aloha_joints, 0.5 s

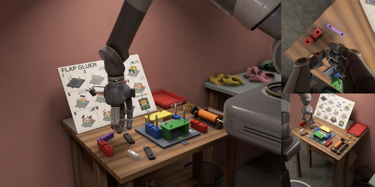R joints -30 44 -15 101 2 40 49, 601 162 85, 5 -5 -100, 64 -76 7, 7, tips 0 -17 176, 30 11 178, 0 13 178, -30 13 178. Torso joints 797. Base. Camera -238 735 547, 74 -60 -32, -64 -77 -4
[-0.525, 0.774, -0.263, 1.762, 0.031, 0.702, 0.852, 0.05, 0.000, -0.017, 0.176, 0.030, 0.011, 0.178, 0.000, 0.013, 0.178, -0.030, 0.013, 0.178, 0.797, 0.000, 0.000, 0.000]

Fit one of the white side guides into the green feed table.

[-0.565, 0.557, -0.469, 2.005, 0.092, 0.758, 1.151, 0.00, 0.000, -0.009, 0.172, 0.030, 0.007, 0.176, 0.000, 0.008, 0.176, -0.030, 0.010, 0.176, 0.797, 0.000, 0.000, 0.000]
